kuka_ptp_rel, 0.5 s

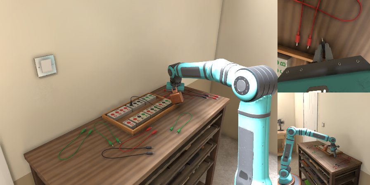R joints 12 7 100 -9 61 -143, 746 -172 22, 18 -17 -97, -71 -70 -1, 10. Base. Camera -187 695 632, 77 -48 -41, -54 -84 -1

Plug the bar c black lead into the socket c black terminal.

PTP_REL {A1 0.46, A2 1.37, A3 -5.65, A4 4.51, A5 10.78, A6 1.31}
GRIP(0.0)
